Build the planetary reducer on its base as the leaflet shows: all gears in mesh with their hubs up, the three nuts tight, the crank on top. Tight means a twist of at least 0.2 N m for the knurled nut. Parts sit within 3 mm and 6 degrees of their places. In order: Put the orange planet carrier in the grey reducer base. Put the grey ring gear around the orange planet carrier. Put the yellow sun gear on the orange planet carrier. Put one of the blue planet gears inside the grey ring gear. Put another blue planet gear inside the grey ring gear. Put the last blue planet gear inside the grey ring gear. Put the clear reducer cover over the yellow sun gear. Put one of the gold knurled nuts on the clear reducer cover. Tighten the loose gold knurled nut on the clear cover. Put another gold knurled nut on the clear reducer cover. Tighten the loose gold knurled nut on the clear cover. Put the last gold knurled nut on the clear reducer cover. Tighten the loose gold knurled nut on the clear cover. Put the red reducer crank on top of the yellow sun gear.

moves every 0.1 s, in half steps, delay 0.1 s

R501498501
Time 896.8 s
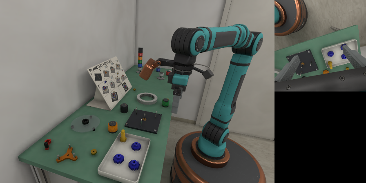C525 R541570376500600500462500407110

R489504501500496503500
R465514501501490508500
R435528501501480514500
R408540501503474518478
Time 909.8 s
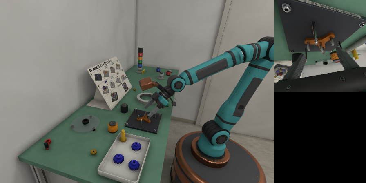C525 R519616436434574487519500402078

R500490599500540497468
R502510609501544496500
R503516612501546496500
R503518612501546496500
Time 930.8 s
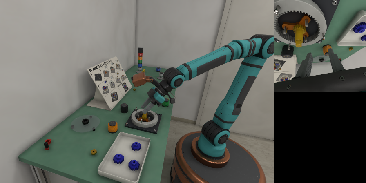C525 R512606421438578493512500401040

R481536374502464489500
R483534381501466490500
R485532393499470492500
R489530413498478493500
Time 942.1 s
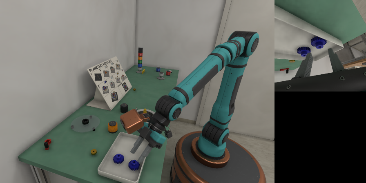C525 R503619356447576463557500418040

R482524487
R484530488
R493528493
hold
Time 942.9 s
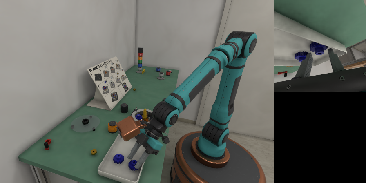C525 R500626354447576463557500418040

hold
hold
R503498500500500500472
hold
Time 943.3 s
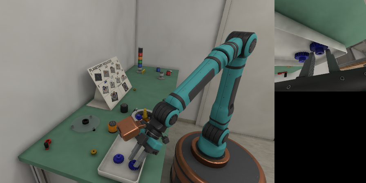C525 R500626354447576463557500418028

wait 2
R501494501
R501482501
R501468501
R501458501
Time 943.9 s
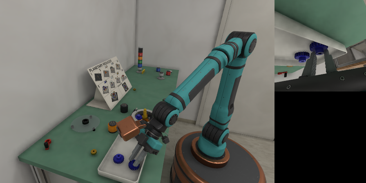C525 R500625354447576463557500418020

R501458501
R501466501
R503476500
R503486500
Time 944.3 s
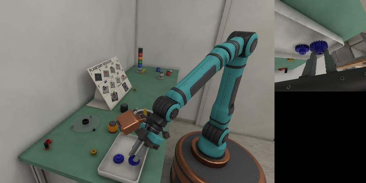C525 R500618355447576463557500418020

hold
hold
hold
R505484518
R509472538
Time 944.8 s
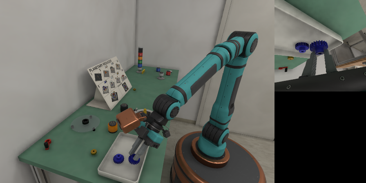C525 R500617354447576463557500418020

R516466570
R522470596500498500500
R526474616
R527474623500498500500
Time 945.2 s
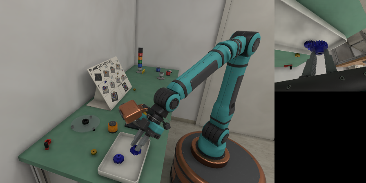C525 R502613365447576463557500418020

R528474626500498500500
R526474624
R526476624501498501500
R528476626
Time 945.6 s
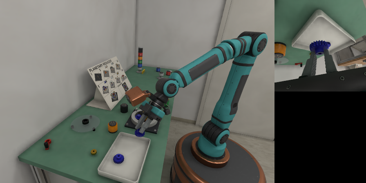C525 R506609386448576461559499419020

R528476626503498500500
R528474626501498499500
R526476624501498499500
R528476626500498500500
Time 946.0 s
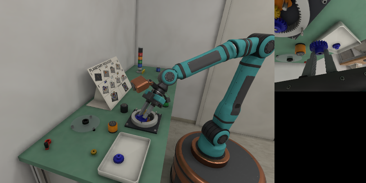C525 R511604408448576461560500420020

R526476624
R526480622503498500500
R522504605503498500500
R516532581
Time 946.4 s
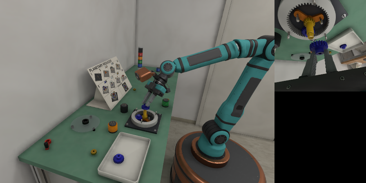C525 R515601430448575460561500421020

R510554549
R506560521
R503548505
R503534500
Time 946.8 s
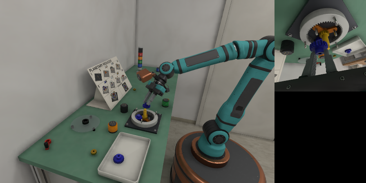C525 R517608441449576460561500421020

R503516500
R503506500
hold
hold
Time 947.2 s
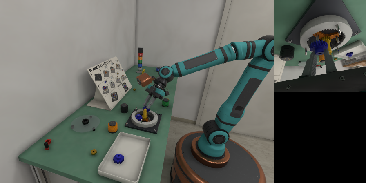C525 R517613441449576460561500421020

hold
hold
R501498499
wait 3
R501502499
R501506499
R501510499
R500510500
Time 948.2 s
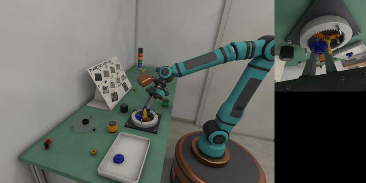C525 R517613441449576460561500421020

R500508500
R501508501
R503506500
R503506500
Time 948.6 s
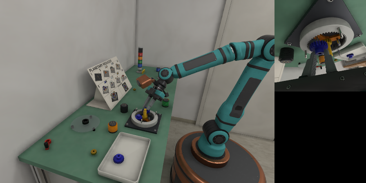C525 R517615441449576460561500421020

hold
hold
hold
R501510499
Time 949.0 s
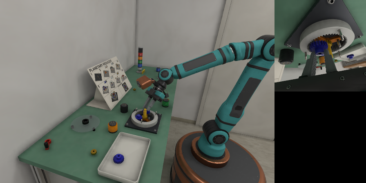C525 R517616441449576460561500421020

R501522499
R501526499
R503522500
R503512500
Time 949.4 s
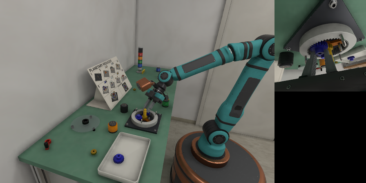C525 R517620441449576460561500421020

hold
hold
R501500499500500500510
R501500499500500500507
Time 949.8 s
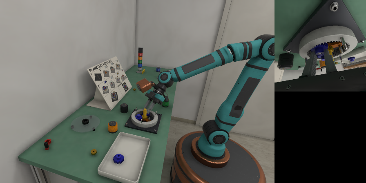C525 R517621441448576460561500421020

hold
hold
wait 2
R501474501
R501446501
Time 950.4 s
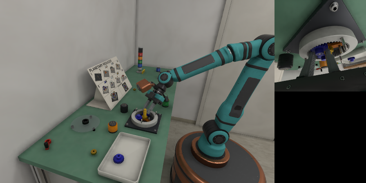C525 R517621441449576460561500421027

R500412497
R496400489
R483422456500502500500
R470460420
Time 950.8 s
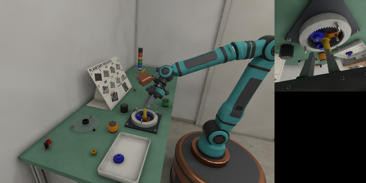C525 R517609440448576460561500421027

R458494393500504500500
R456512384500504500513
R456518381499504501500
R456520381499504501500
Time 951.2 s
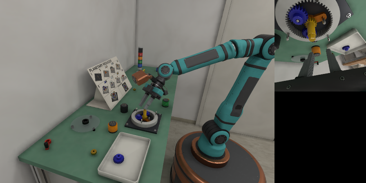C525 R510605425448577462560500420041

R456520381499504501500
R456522381499506501500
R456522381
R454522382497504500500
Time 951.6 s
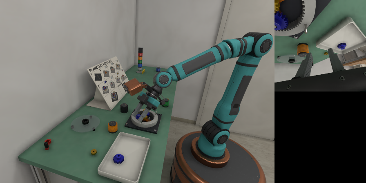C525 R502609404447576463557501418040

R454522382497504500500
R456520384499504501500
R459520389499504501500
R463518400
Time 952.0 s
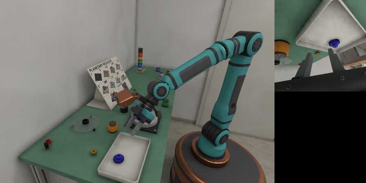C525 R494613383446576465555500416040

R470520420499502501500
R478522438
R486518456
R491514471
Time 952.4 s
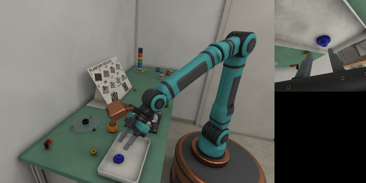C525 R488617367445576466553500415040

R496508486
hold
hold
hold
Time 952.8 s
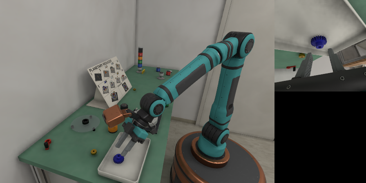C525 R486620364445576465553500415040

hold
hold
hold
R503496503
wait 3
R493512493
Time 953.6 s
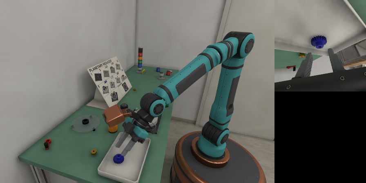C525 R486620364445576465553500415040

R484524488
R484532488
R493526493
R500514497
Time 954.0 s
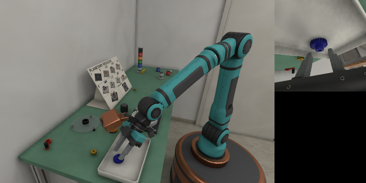C525 R484624362445576465553500415040

R503504500
hold
R501498501500500500488
hold
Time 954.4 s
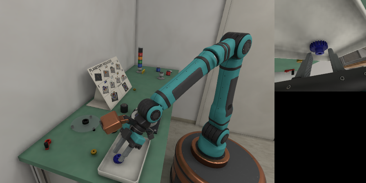C525 R484625362445576465553500415040

hold
hold
R503496500500500500472
hold
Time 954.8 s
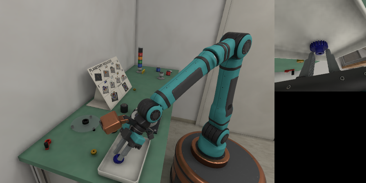C525 R484626362445576465553500415021

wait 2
R501494501
R501482501
R501468501
R501458501
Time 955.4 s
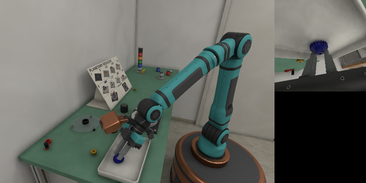C525 R484625362445576465553500415020

R503458500
R503466500
R503476500
hold
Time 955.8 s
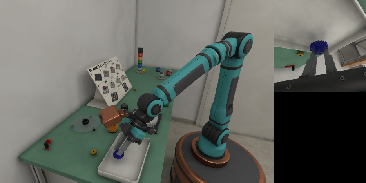C525 R484618362445576465553500415020

R501492501
hold
hold
R511484518499506501500
R521472537500514500500
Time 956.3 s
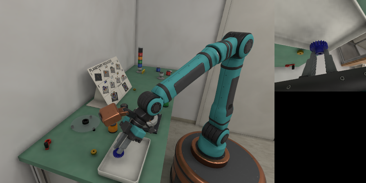C525 R484617362445576465553500415020

R540466567500526500500
R554470593500536500500
R562474611500544500500
R565474619501546501500
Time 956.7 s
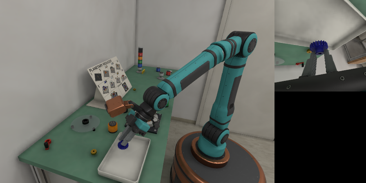C525 R489613371441576472542499409020

R567476621503546500500
R568476622503548500500
R568476622501548499500
R568476622501548501500
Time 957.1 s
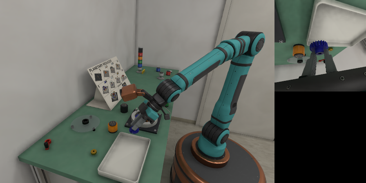C525 R499609390436576487519499402020

R570474620501548501500
R570476620503546500500
R567484615501544499500
R559498600501540499500
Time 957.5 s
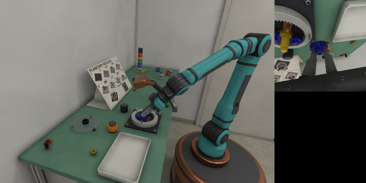C525 R512605414435575508487499401020

R541524568501528499500
R524544537503516500500
R509548514
R506536502
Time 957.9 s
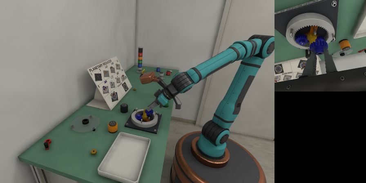C525 R520608427438576520469499405020

R503518500
R503506500
hold
hold
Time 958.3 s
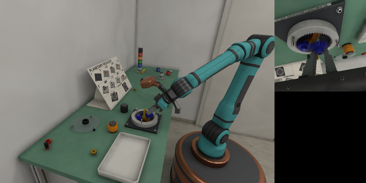C525 R520613428438576521468500405020

R503502500
R503506500
R503510500
R501510499
R501508499
